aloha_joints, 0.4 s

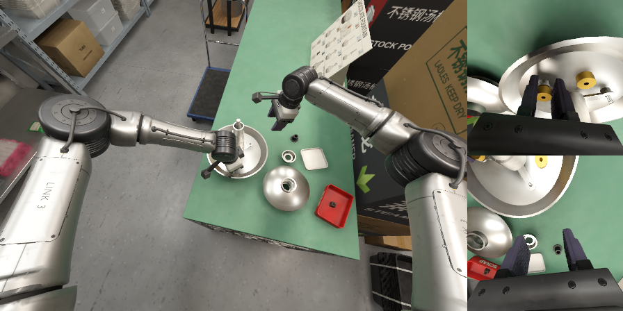R joints 81 26 -89 74 92 -78 -55, 621 -124 189, -4 19 -98, 98 20 0, 52. L joints 88 18 -119 99 78 -51 26, 483 18 89, 9 -17 -98, 87 50 0, 22. Torso joints 468. Base. Camera 221 4 716, 43 3 -90, 6 -100 0
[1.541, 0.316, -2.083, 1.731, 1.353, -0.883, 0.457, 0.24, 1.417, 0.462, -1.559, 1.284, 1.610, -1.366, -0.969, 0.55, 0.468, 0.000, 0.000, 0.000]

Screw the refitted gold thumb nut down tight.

[1.541, 0.318, -2.083, 1.731, 1.355, -0.881, 0.446, 0.35, 1.416, 0.462, -1.559, 1.284, 1.610, -1.366, -0.969, 0.55, 0.468, 0.000, 0.000, 0.000]
